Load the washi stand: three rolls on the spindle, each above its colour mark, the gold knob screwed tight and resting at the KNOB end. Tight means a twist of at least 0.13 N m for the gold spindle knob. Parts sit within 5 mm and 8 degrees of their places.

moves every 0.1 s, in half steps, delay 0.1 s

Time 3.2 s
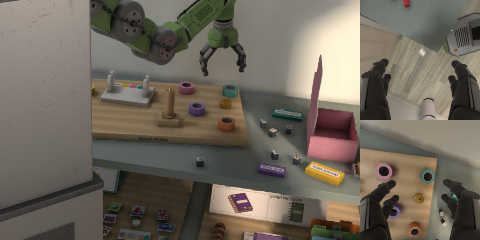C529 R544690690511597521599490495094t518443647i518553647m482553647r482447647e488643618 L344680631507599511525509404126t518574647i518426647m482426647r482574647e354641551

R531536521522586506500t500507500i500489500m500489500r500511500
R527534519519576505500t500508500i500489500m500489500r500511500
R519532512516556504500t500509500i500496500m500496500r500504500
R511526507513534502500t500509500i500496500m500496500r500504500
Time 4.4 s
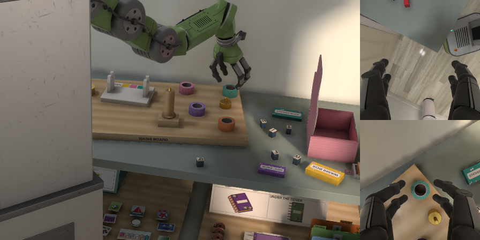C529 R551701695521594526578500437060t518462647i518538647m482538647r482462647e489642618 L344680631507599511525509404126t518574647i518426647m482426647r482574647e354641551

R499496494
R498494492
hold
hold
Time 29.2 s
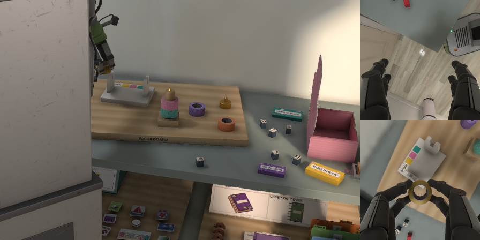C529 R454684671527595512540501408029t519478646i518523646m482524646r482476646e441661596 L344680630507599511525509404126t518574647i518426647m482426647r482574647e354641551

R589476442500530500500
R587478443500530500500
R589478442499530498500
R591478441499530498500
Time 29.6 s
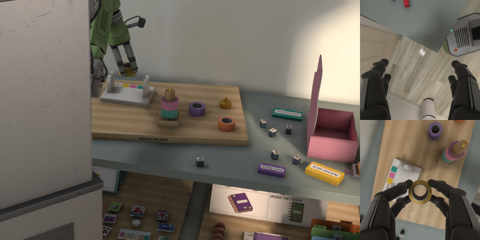C529 R473680659528596506518501402029t519478646i518523646m482524646r482476646e447656588 L344680631507599511525509404126t518574647i518426647m482426647r482574647e354641551

R591478441499530498500
R591480441498530497500
R589482442500530496500
R580488447500526496500
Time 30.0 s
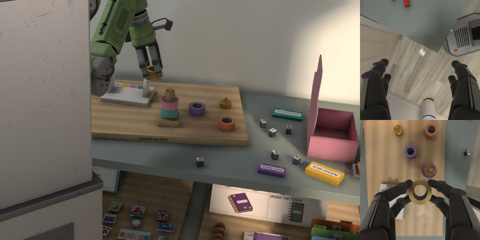C529 R493676647530595499496500400029t519478646i518523646m482524646r482476646e451653583 L344680630507599511525509404126t518574647i518426647m482426647r482574647e354641551

R556508462500518496500
R529526478501510497500
R511522491
R502510496
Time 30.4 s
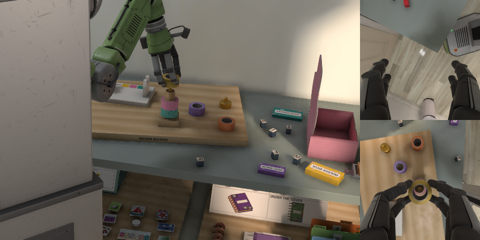C529 R501680641531595496487500401029t519478646i518523646m482524646r482476646e452656582 L344680631507599511525509404126t518574647i518426647m482426647r482574647e354641551

R499502498499500498500
hold
hold
hold
R499506498497500502500
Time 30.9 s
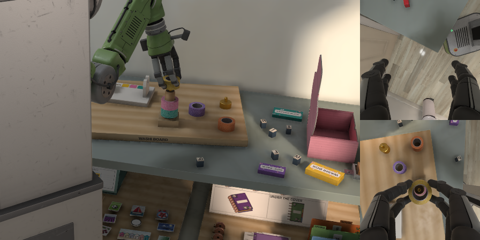C529 R501680641532595496487500401029t519478646i518523646m482524646r482476646e452657582 L344680631507599511525509404126t518574647i518426647m482426647r482574647e354641551

R499514498494500501500
R500518500494500501500
R497522499e500504500
R499528498e496506493
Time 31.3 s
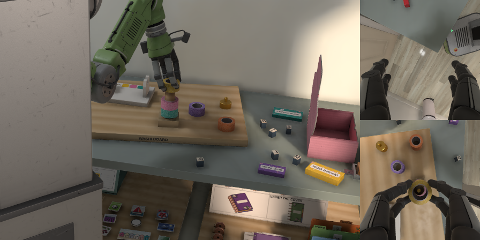C529 R501684642530595492487496401029t519478646i518523646m482524646r482476646e453657583 L344680631507599511525509404126t518574647i518426647m482426647r482574647e354641551

R498532497e494508490
R500526496
R500516496
hold
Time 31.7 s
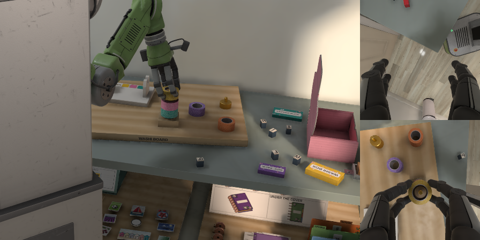C529 R501690642531595492487496401029t519478646i518523646m482524646r482476646e452659582 L344680631507599511525509404126t518574647i518426647m482426647r482574647e354641551

hold
R501500497
hold
Rt500511496i500483494m500483494r500517494
Rt500504499i500494499m500494499r500506499
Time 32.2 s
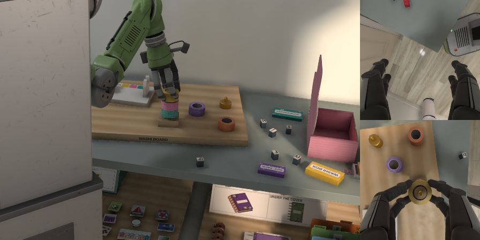C529 R501690642530595492487496401029t519478646i518523646m482524646r482476646e452659582 L344680631507599511525509404126t518574647i518426647m482426647r482574647e354641551

Rt500499500i500501500m500501500r500499500
Rt500499500i500501500m500501500r500499500
Rt500499500i500501500m500501500r500499500
Rt500498500i500502500m500502500r500498500
Rt500494500i500505500m500505500r500495500
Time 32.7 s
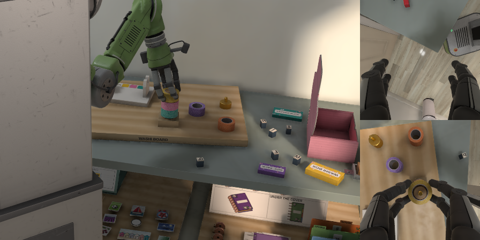C529 R501690642530595492487496401034t519475647i518526647m482527647r482473646e452659582 L344680631507599511525509404126t518574647i518426647m482426647r482574647e354641551

Rt499488500i500510500m500511500r500489500
Ri500508500m500509500r500490500
Rt499495500m500504500r500495500
Rr500499500
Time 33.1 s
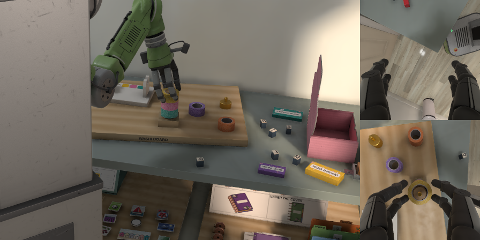C529 R501690642531595492487496401054t518465647i518535647m482535647r482464646e452659581 L344680631507599511525509404126t518574647i518426647m482426647r482574647e354641551

Rt500501500r500502500
hold
Rr500501500
hold
R498496497t500503500i500497500m500497500r500503500
R498486497t500502500
R499472498t500507498i500489498m500489498r500511498
R502448499t500503500i500497500m500497500r500503500
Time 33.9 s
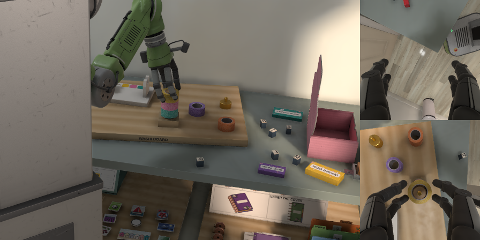C529 R501688642531595492487496401050t518467647i518533647m482533647r482467646e452657582 L344680631507599511525509404126t518574647i518426647m482426647r482574647e354641551

R507432500501502502500t500506499i500492499m500492499r500508499
R532452518506512506500t500499501i500502501m500502501r500498501
R559486537511524510500
R576516550512530512500
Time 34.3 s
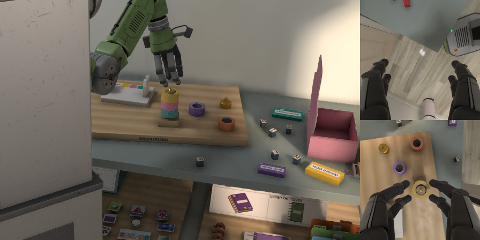C529 R505678645527596493481498402040t518471646i518527646m482528646r482473646e457649589 L344680630507599511525509404126t518574647i518426647m482426647r482574647e354641551

R582534551511530514500i500502500
R582542551513530513500e562474549 Le500502500
R582542551512530512500
R581540549512530512500
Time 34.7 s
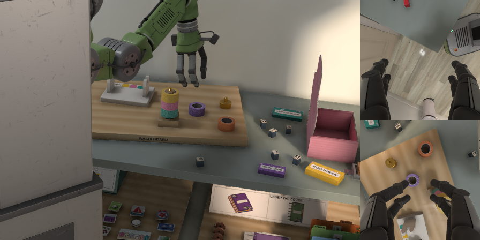C529 R522686656515599495459501409044t518469647i518530647m482530647r482470646e471644601 L344680631507599511525509404126t518574647i518426647m482426647r482574647e354641551

R581540549510530513500
R579542550510530513500e577470554 Le499498503
R575540548509530511500
R557536536507522508500
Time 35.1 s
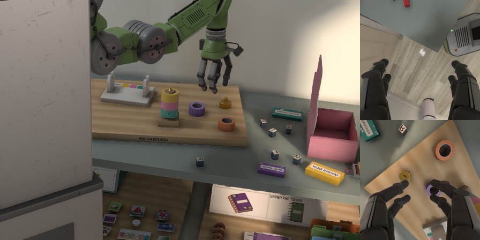C529 R539696668503600497440500420045t518469647i518530647m482530647r482470646e488636613 L344680631507599511525509404126t518574647i518426647m482426647r482574647e354641551

R537528522505514504500
R516520507
R504506500503502498500
hold
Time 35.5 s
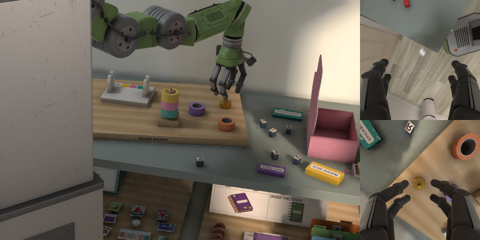C529 R546701672499600499433499426045t518469647i518530647m482530647r482470646e493632616 L344680631507599511525509404126t518574647i518426647m482426647r482574647e354641551

hold
hold
R501510497t500503500i500497500m500497500r500502500
R499522498t500505500i500495500m500495500r500505500
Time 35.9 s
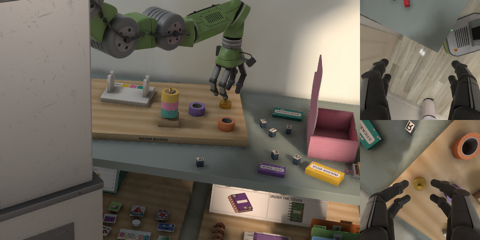C529 R546701672500600500433500426045t518469647i518530647m482530647r482470646e493632616 L344680631507599511525509404126t518574647i518426647m482426647r482574647e354641551

R498532497m500495500
R498536497t500505500i500495500m500495500r500505500
R498532497t500505500i500495500m500495500r500505500
R498522497t500505500i500495500m500495500
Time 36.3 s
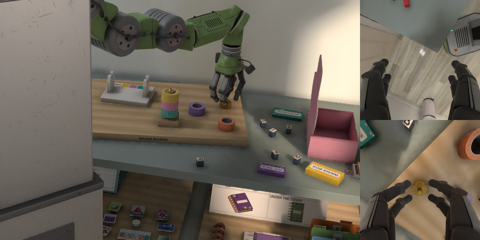C529 R546709672500600500433500426033t518475647i518525646m482524647r482475646e493634617 L344680631507599511525509404126t518574647i518426647m482426647r482574647e354641551

R498512497t500505500i500495500m500495500r500505500
Rt500505500i500495500m500495500r500504500
Rt500505500i500495500m500495500r500504500
Rt500505500i500495500m500495500r500505500
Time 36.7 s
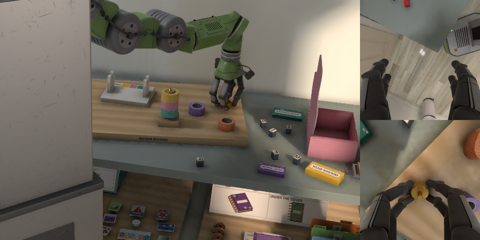C529 R546711672500600500433500426021t518482647i518519646m482519647r482480646e494634617 L344680631507599511525509404126t518574647i518426647m482426647r482574647e354641551

Rt501500500i500495500m500500499r500505500
Rt500503499i500495499m500494498r500505499
Rt500511496i500485494m500482493r500515494
Rt500519492i500475488m500472488r500525488
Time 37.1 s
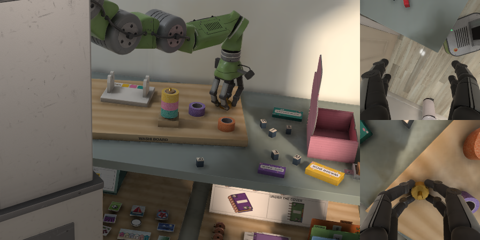C529 R546711672500600500433500426017t519483647i518516647m482518647r482482647e493634617 L344680631507599511525509404126t518574647i518426647m482426647r482574647e354641551

Rt500521490i500472485m500471485r500528485
Ri500474486m500473486
Rt499518491m500473486r500527487
Rt499517492
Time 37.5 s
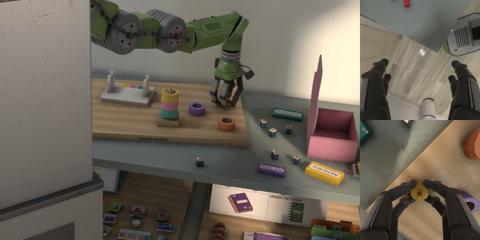C529 R545711672500600500433500426011t519487645i518514645m482515646r482484645e493634617 L344680631507599511525509404126t518574647i518426647m482426647r482574647e354641551

hold
R498496497
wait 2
R497486495
R496472493
R486454488500492500500
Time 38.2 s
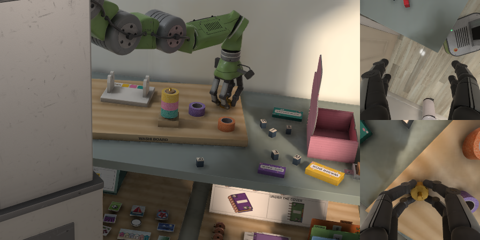C529 R545709672500600500433500426011t519487645i518514645m482515646r482484645e493635616 L344680631507599511525509404126t518574647i518426647m482426647r482574647e354641551

R473440479501484502500
R452440463501472502500
R435444453500460500500
R424450447498454501500
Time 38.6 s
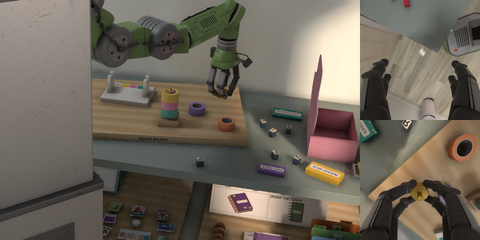C529 R538698667500600501445501417011t519487645i518514645m482515646r482484645e484641608 L344680631507599511525509404126t518574647i518426647m482426647r482574647e354641551

R423452446498454501500
R426456446498454501500
R426456446497454502500
R426456446498454504500
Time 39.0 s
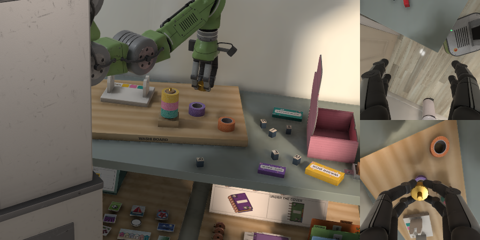C529 R520687655501600501480501402011t519487645i518514645m482515646r482484645e472644597 L344680631507599511525509404126t518574647i518426647m482426647r482574647e354641551

R426456446498454504500
R427458448498454501500
R432466452498456501500
R451494464498468504500
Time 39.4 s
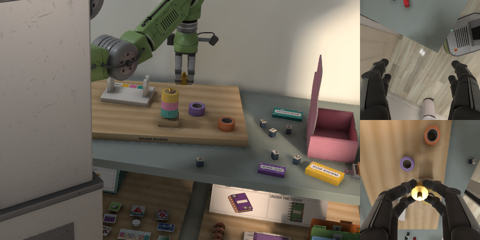C529 R507679645501600501509501400011t519487645i518514645m482515646r482484645e461643586 L344680631507599511525509404126t518574647i518426647m482426647r482574647e354641551

R472518477498482504500
R489522490
R496512498
hold
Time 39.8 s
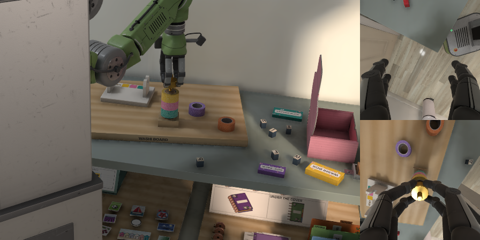C529 R501682642500600500521500402011t519487645i518514645m482515646r482484645e458645583 L344680631507599511525509404126t518574647i518426647m482426647r482574647e354641551

hold
hold
R500498496
hold
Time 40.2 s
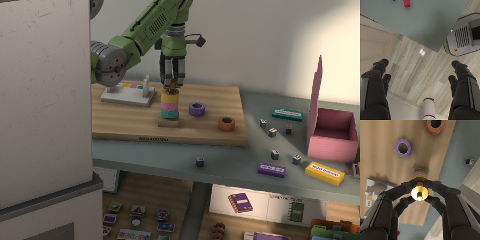C529 R501682642500600500520500402011t519487645i518514645m482515646r482484645e458645583 L344680630507599511525509404126t518574647i518426647m482426647r482574647e354641551

hold
hold
R502500499
hold
hold
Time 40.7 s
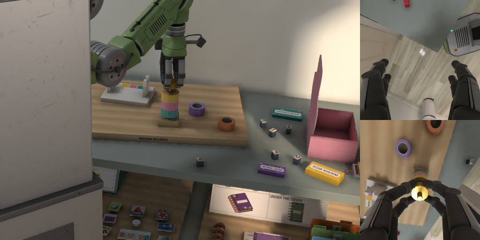C529 R502682642500600500520500402011t519487645i518514645m482515646r482484645e459645584 L344680631507599511525509404126t518574647i518426647m482426647r482574647e354641551

hold
R498500497
R496502498
R496502498
R498504497
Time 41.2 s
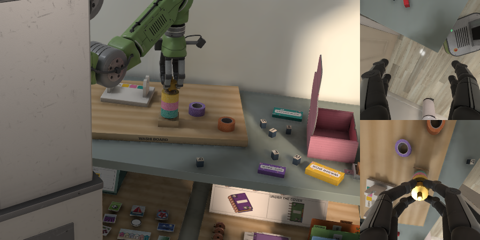C529 R501683642500600500520500402011t519487645i518514645m482515646r482484645e458645583 L344680631507599511525509404126t518574647i518426647m482426647r482574647e354641551

R499504498
R501504497
R501502497
hold
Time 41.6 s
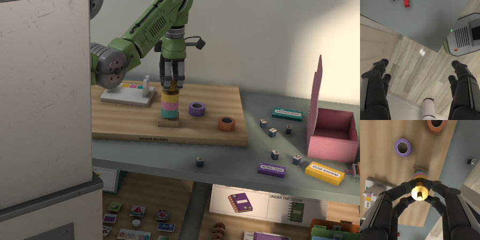C529 R501684642500600500520500402011t519487645i518514645m482515646r482484645e458646583 L344680631507599511525509404126t518574647i518426647m482426647r482574647e354641551

R498500497
hold
hold
hold
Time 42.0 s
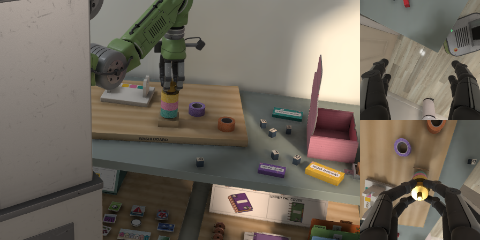C529 R501684642500600500520500402011t519487645i518514645m482515646r482484646e458647583 L344680631507599511525509404126t518574647i518426647m482426647r482574647e354641551

R499504498500506500500
R500512500500516500500
R499518498500542500500
R500516496500578500500
